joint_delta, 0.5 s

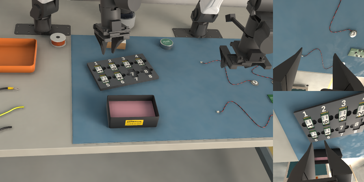R joints 42 4 107 52 99 27, 305 -88 90, 32 9 -94, -24 97 1, 28. L joints 1 24 77 79 91 0, 397 297 113, 1 2 -100, 3 100 2, 75. Camera 1193 -210 748, -72 19 -67, 14 98 13

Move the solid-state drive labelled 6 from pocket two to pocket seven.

R582518542425536548500
